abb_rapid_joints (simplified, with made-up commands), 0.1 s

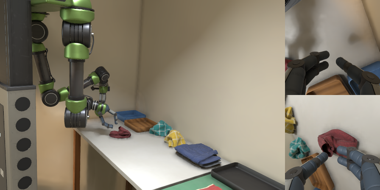R joints -56 -5 99 -80 -95 -93, 433 -52 879, 50 -40 -77, -60 48 -64, 17, tips 0 -17 146, 12 17 147, -12 17 147. L joints -18 5 115 -35 -97 -130, 500 153 942, 0 0 -100, 72 70 0, 13, tips 0 16 145, 12 -15 147, -12 -14 147. Torso joints 655. Base. Camera -501 -1237 1376, 69 70 -20, 72 -69 6
T_ROB_R: MoveAbsJ [-56.0,-4.8,98.7,-80.2,-94.8,-93.0], v10, fine, tool0;
T_ROB_R: g_MoveTo 17.0;
T_ROB_R: Set_thumb [0.0,-17.4,145.6];
T_ROB_R: Set_index [11.5,16.9,146.5];
T_ROB_R: Set_middle [-11.5,16.5,146.5];
T_ROB_L: MoveAbsJ [-17.7,5.1,115.2,-35.0,-97.1,-129.9], v10, fine, tool0;
T_ROB_L: g_MoveTo 13.0;
T_ROB_L: Set_thumb [0.0,15.6,145.4];
T_ROB_L: Set_index [11.5,-14.6,146.8];
T_ROB_L: Set_middle [-11.5,-14.4,146.8];
Set_torso [654.6];
Set_base [0.0,0.0,0.0];

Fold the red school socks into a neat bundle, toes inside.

T_ROB_R: MoveAbsJ [-55.3,-5.4,104.7,-76.3,-94.7,-98.2], v300, fine, tool0;
T_ROB_R: g_MoveTo 16.9;
T_ROB_R: Set_thumb [0.0,-17.3,145.6];
T_ROB_R: Set_index [11.5,17.8,146.7];
T_ROB_R: Set_middle [-11.5,16.4,146.4];
T_ROB_L: g_MoveTo 13.1;
T_ROB_L: Set_thumb [0.0,15.8,145.5];
T_ROB_L: Set_index [11.5,-14.5,146.9];
T_ROB_L: Set_middle [-11.5,-14.3,146.9];
Set_base [0.0,-0.2,0.0];
